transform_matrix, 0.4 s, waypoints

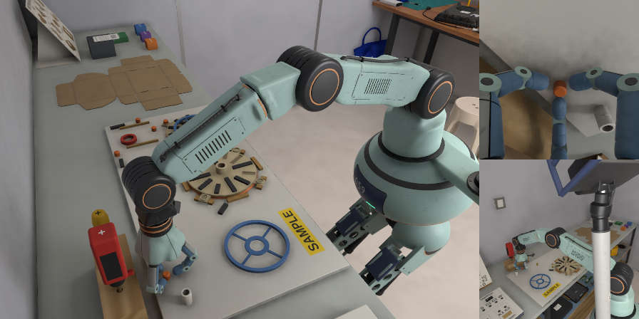R 638 148 17, 0 0 -100, -50 87 0, 27, tips 0 -22 133, 18 10 133, -19 11 133. Base. Camera 644 650 678, -25 -76 -60, -95 32 0
matrix: -0.866 -0.500 0.002 0.638 -0.500 0.866 0.005 0.148 -0.004 0.003 -1.000 0.017; gripper: 0.027; thumb: 0.000 -0.022 0.133; index: 0.018 0.010 0.133; middle: -0.019 0.011 0.133
base: 0.000 0.000 0.000

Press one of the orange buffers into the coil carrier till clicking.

matrix: -0.866 -0.500 0.002 0.638 -0.500 0.866 0.005 0.149 -0.005 0.003 -1.000 0.017; gripper: 0.013; thumb: 0.000 -0.014 0.133; index: 0.012 0.006 0.133; middle: -0.011 0.007 0.133
